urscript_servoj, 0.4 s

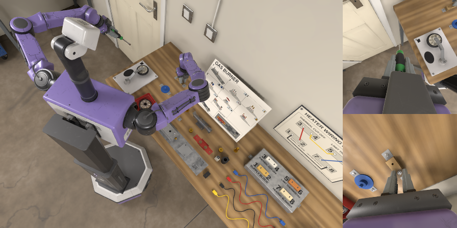R joints 96 37 58 76 81 75 -26, 582 -248 33, 0 0 -100, 65 -76 0, 18. L joints 120 58 53 98 102 51 131, 602 239 211, 40 -42 -82, -85 -50 -16, 25. Torso joints 819. Base. Camera -275 -451 1250, 44 13 -89, 40 -92 7
servoj([1.6696, 0.6396, 1.0160, 1.3269, 1.4182, 1.3130, -0.4553]) # right
rq_move(207) # right
servoj([2.0939, 1.0196, 0.9289, 1.7057, 1.7803, 0.8914, 2.2908]) # left
rq_move(187) # left
set_torso([0.819])
set_base([0.000, 0.000, 0.0000])

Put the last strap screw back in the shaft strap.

servoj([1.6573, 0.6375, 1.0153, 1.3224, 1.4171, 1.3010, -0.4593]) # right
servoj([2.0947, 1.0206, 0.9288, 1.7067, 1.7798, 0.8912, 2.2910]) # left
rq_move(231) # left
